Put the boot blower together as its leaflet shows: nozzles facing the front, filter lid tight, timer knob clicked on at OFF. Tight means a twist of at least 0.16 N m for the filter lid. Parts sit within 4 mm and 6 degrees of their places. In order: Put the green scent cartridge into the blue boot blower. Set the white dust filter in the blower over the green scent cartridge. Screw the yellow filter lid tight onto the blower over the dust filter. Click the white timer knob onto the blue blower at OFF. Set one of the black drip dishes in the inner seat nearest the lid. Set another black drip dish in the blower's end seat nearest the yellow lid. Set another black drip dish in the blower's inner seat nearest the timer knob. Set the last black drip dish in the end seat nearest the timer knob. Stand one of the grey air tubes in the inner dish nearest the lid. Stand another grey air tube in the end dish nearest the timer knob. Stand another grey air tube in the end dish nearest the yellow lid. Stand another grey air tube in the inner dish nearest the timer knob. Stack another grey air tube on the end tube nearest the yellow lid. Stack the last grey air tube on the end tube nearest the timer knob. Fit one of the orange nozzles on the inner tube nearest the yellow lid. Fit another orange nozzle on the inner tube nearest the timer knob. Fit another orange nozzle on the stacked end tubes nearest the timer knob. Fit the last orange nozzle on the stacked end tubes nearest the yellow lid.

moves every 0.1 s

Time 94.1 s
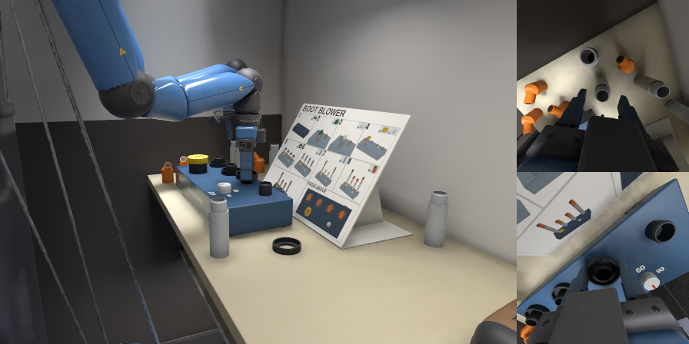C514 R494561486500600500494500400057e441505427 L486550576504599515597500476059e417506524

R499508500
R500506500
R500504500
hold
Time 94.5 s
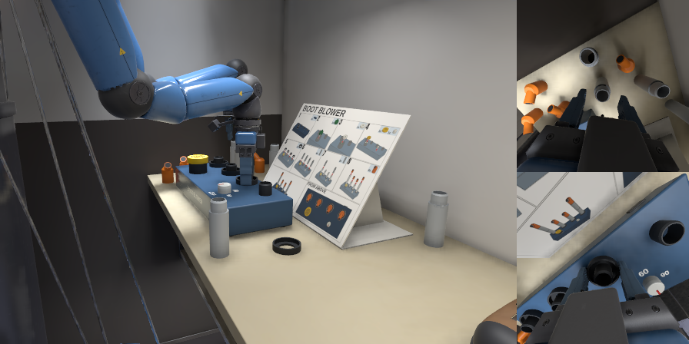C514 R494564486500600500494500400057e441505427 L486550576504599515597500476059e417506524

hold
R500501499500500500513
hold
hold
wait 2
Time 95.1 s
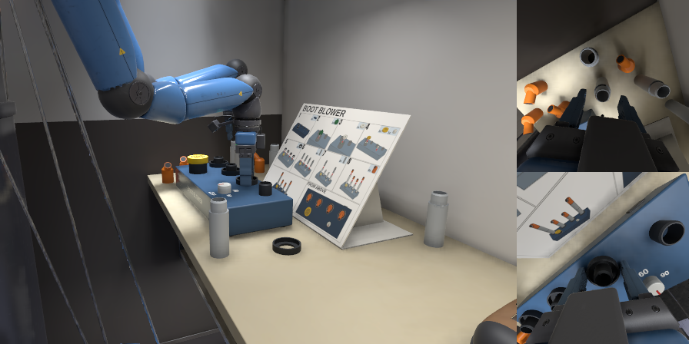C514 R494564486500600500494500400070e441505427 L486550576504599515597500476059e417506524

hold
L500499500
hold
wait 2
R500492500
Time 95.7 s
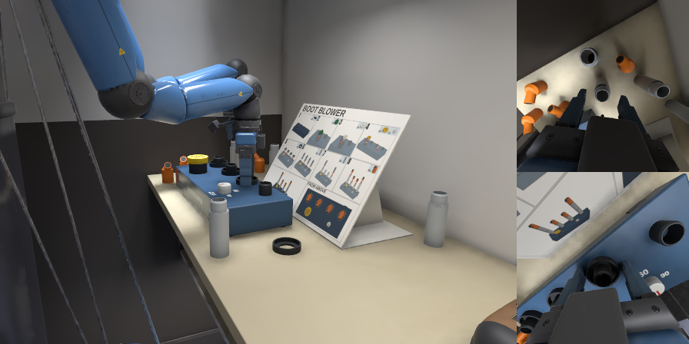C514 R494564486500600500494500400070e440505427 L486550576504599515597500476059e417506524

R500484500
R500476499
R501471496
R504467489
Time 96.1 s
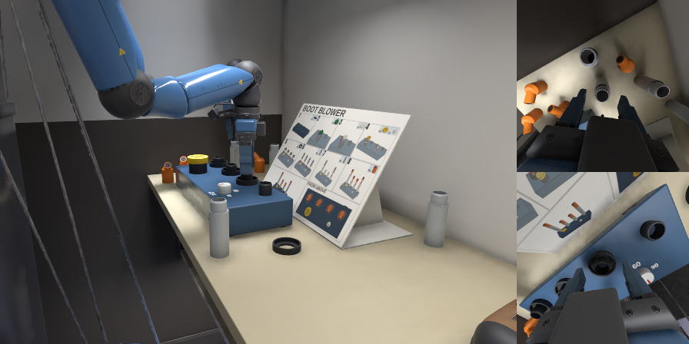C514 R495554485500600500494500400070e441505427 L486550576504599515597500476059e417506524

R507465482500500500508
R509469474501499499500
R512475468502499498500
R515482461503500496500
